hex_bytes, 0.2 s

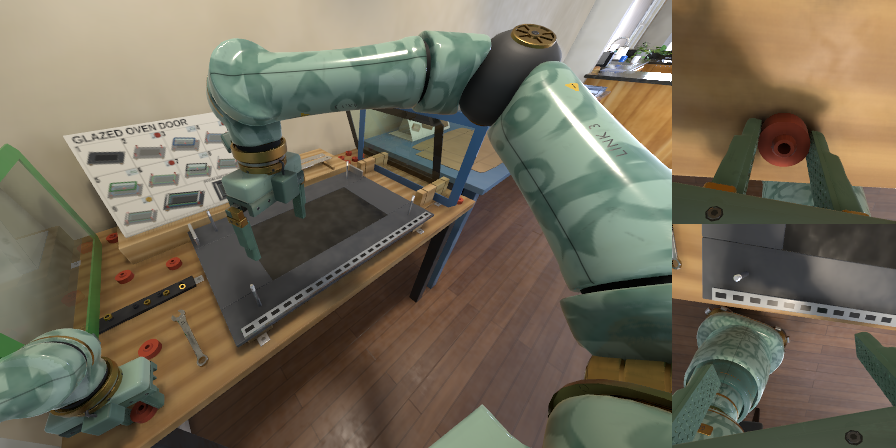R -99 257 289, 1 100 0, 50 0 87, 110. L -355 526 96, 1 100 0, 86 -1 50, 37. Base. Head -26 40. Camera 531, 0 65 76, 100 0 0

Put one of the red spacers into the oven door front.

80080080080080080000080780280A8007F8800B5D800800800800800
